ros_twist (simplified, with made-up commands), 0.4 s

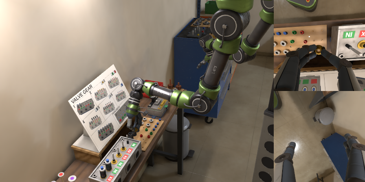R 559 -414 959, 27 -10 -96, 96 -1 27, 126, tips 0 -75 146, 12 74 147, -12 74 147. L 489 386 961, 0 1 -100, -19 98 1, 11, tips 0 12 144, 12 -16 147, -12 -15 147. Base. Camera -413 1164 1867, 64 -58 -50, -70 -71 -8

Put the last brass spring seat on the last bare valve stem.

right_twist: {linear: {x: 0.000, y: 0.000, z: 0.000}, angular: {x: 0.00, y: 0.00, z: 0.00}}
right_gripper: {position: 0.126}
right_thumb: {thumb_x: 0.000, thumb_y: 0.000, thumb_z: 0.000}
right_index: {index_x: 0.000, index_y: 0.000, index_z: 0.000}
right_middle: {middle_x: 0.000, middle_y: 0.000, middle_z: 0.000}
left_twist: {linear: {x: -0.034, y: 0.096, z: 0.068}, angular: {x: -0.07, y: -0.02, z: -0.64}}
left_gripper: {position: 0.000}
left_thumb: {thumb_x: 0.000, thumb_y: 0.000, thumb_z: 0.000}
left_index: {index_x: 0.000, index_y: 0.000, index_z: 0.000}
left_middle: {middle_x: 0.000, middle_y: 0.000, middle_z: 0.000}
cmd_vel: {linear: {x: 0.000, y: 0.000}, angular: {z: 0.000}}
